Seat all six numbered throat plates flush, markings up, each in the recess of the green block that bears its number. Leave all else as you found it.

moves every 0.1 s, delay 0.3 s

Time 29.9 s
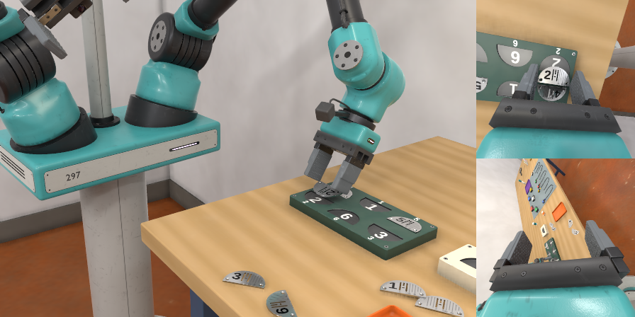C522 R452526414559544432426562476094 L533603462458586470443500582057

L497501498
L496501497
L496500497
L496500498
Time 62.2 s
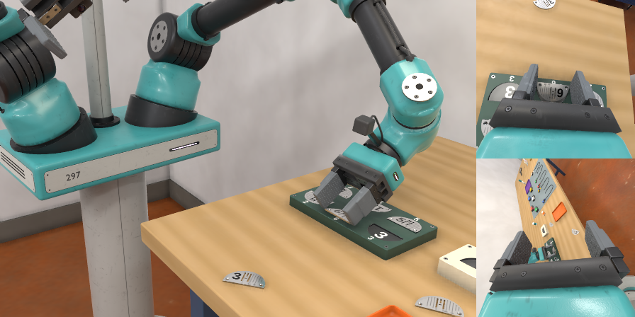C522 R452526414559544432426563476094 L535603441432557454444500583057

L503501502
hold
hold
L502501501
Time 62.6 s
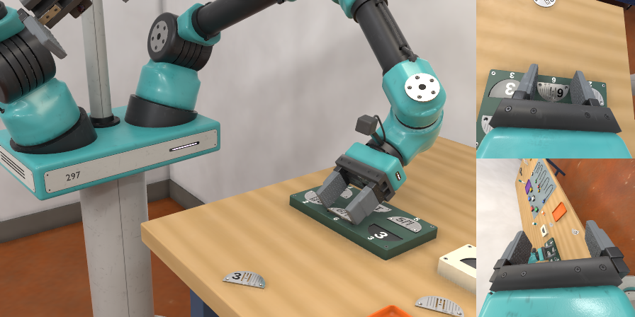C522 R452526414559544432426563476094 L536603441432557454444500583057

hold
hold
L501500501501500499510
L500501501501500499509
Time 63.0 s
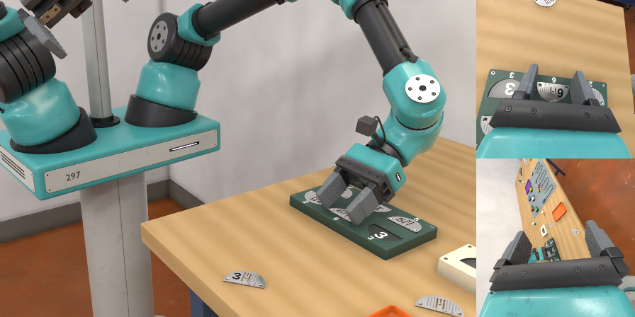C522 R452526414559544432426563476094 L536603441432557454444500583057

hold
hold
R500500500
hold
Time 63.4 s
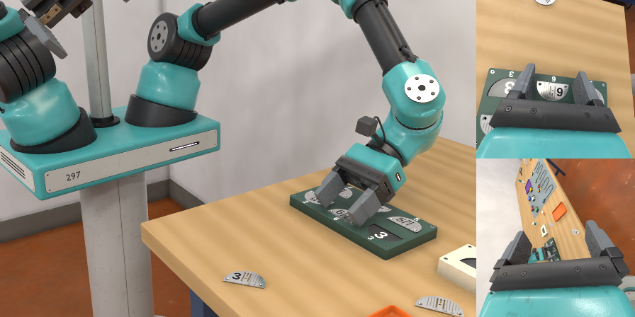C522 R452526414559544432426563476094 L536604442432558454444500583066

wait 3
L499496499500500500506
L498491498
L494487494500497500500
L489487488501494499500
L480491479502490497500
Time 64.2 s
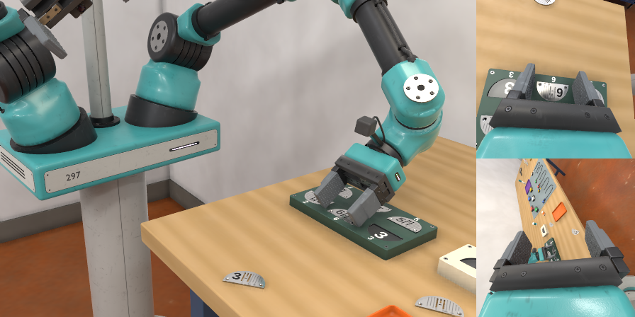C522 R452526414559544432426563476094 L536602441432558454444500583072

L473496472503486497500
L470498468503484497500
L469499467503483497500
L469500467503483497500
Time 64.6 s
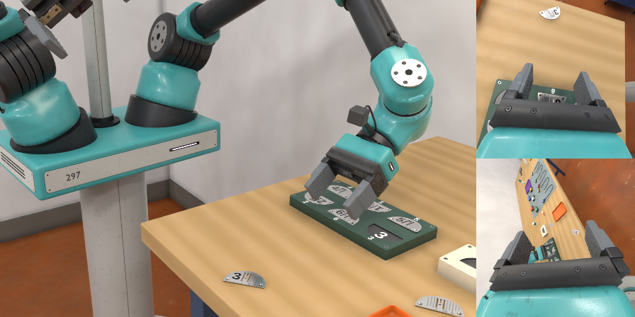C522 R452526414559544432426562476094 L529598434439560448435500576072

L469501467503483497500
L469502467503483497500
L468503466504483497500
L471506468504484498500
